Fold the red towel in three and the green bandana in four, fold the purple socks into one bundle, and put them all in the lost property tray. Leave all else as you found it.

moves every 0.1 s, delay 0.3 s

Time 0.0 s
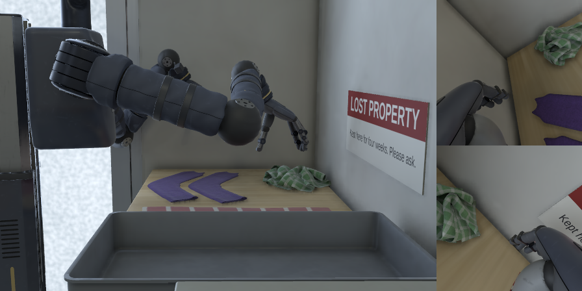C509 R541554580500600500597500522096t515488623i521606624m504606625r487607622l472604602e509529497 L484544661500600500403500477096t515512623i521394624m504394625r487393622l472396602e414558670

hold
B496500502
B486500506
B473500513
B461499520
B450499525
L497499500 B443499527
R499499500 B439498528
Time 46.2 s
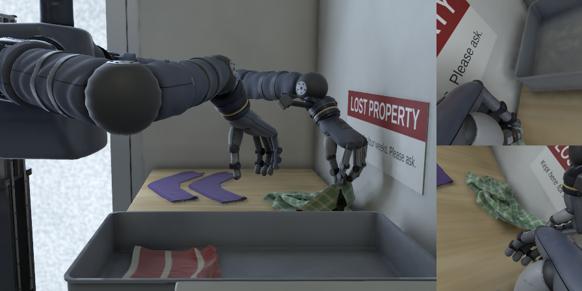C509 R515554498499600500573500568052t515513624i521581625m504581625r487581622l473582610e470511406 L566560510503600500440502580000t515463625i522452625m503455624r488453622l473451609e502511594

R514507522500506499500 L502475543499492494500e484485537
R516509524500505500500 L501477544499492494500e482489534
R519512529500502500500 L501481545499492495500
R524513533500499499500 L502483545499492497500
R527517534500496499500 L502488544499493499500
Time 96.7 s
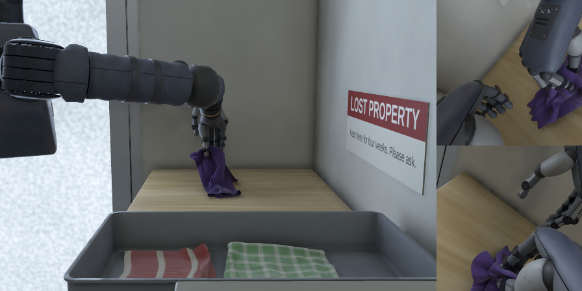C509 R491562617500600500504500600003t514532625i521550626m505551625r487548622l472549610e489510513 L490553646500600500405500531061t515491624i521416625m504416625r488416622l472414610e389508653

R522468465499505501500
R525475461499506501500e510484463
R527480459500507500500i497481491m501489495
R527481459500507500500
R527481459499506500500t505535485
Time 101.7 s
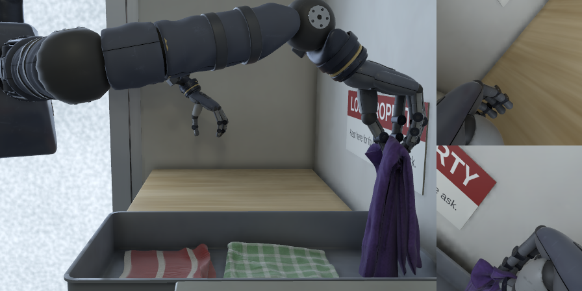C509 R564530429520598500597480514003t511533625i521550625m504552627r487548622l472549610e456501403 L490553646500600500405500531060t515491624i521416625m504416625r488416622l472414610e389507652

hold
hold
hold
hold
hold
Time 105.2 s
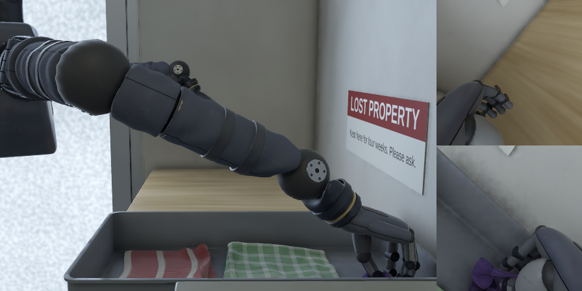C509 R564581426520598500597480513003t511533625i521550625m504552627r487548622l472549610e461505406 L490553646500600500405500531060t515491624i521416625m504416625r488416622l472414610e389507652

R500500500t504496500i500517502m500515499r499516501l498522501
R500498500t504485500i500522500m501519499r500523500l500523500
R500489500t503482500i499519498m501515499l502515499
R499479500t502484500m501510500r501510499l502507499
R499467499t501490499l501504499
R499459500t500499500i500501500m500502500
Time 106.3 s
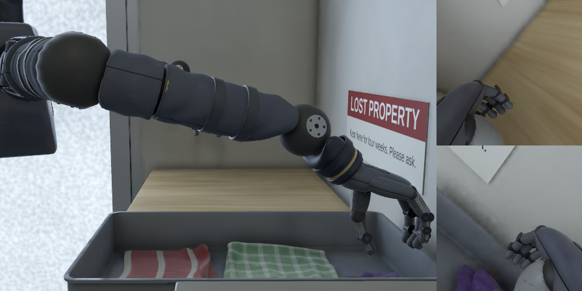C509 R563563426520598500597480513043t516517624i521575625m504575625r488575622l472577609e455503403 L490553646500600500405500531060t515491624i521416625m504416625r488416622l472414610e389507652

R468479508e475501489
R468488509
R471493508
R477495507
R482495505
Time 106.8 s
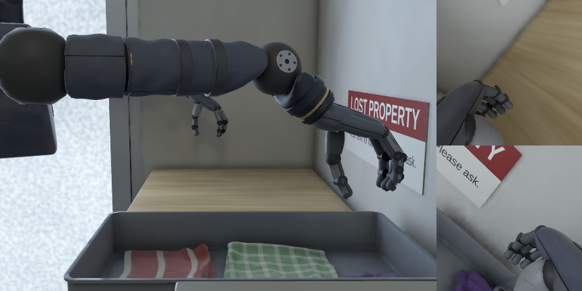C509 R550543429521598500597480513040t515519625i521575625m504575625r488575622l472577609e440502397 L490553646500600500405500531060t515491624i521416625m504416625r488416622l472414610e389507652

R490497502
R497499501
hold
hold
R500500500
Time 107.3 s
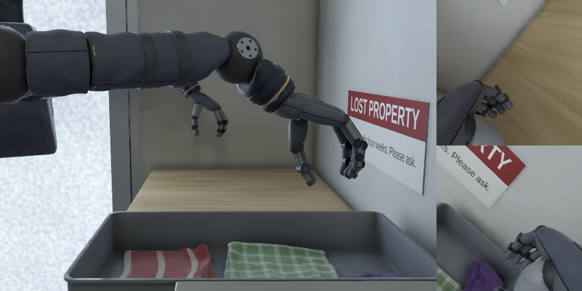C509 R540541432520598500597480513040t515519625i521575625m504575625r488575622l472577609e434501395 L490553646500600500405500531060t515491624i521416625m504416625r488416622l472414610e389507652

hold
hold
hold
hold
hold
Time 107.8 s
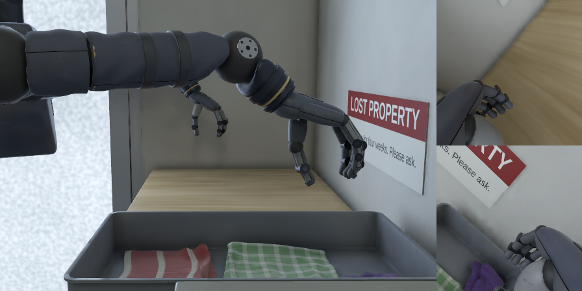C509 R540541432520598500597480513040t515519625i521575625m504575625r488575622l472577609e434501395 L490553646500600500405500531060t515491624i521416625m504416625r488416622l472414610e389507652

hold
hold
hold
hold
hold
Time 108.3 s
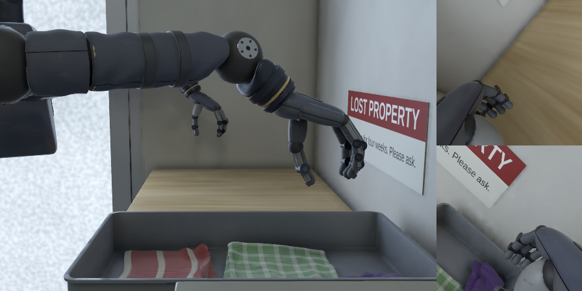C509 R540541432520598500597480513040t515519625i521575625m504575625r488575622l472577609e434501395 L490553646500600500405500531060t515491624i521416625m504416625r488416622l472414610e389507652

done
